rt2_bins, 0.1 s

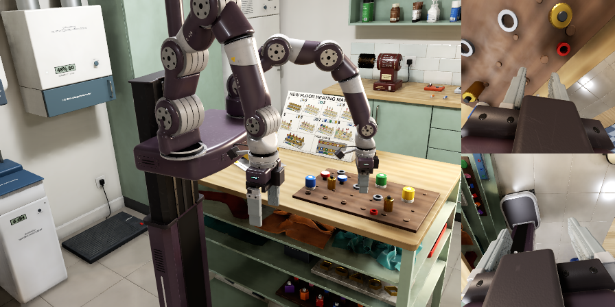R 330 -249 268, 0 0 -100, 0 -100 0, 94. L 453 312 93, 0 1 -100, 31 -95 0, 38. Base. Camera 693 -1024 759, -46 81 -37, 88 48 -6

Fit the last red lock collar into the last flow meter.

0 128 128 128 128 128 128 0 139 122 123 127 129 123 151 128 128 128
